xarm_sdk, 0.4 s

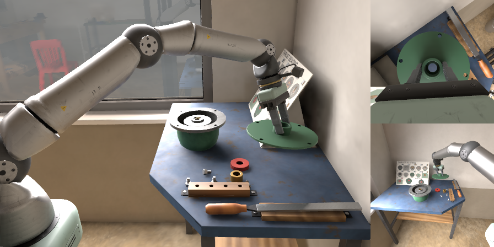R 390 -627 152, -26 -28 -92, -86 51 8, 52. Camera -461 -428 553, 91 9 -41, 8 -100 -5
arm.set_servo_cartesian([389.8, -627.0, 151.6, 174.9, -21.9, -118.9])
arm.set_gripper_position(398)

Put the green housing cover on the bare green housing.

arm.set_servo_cartesian([447.2, -550.7, 190.7, 172.8, -21.0, -117.6])
arm.set_gripper_position(321)
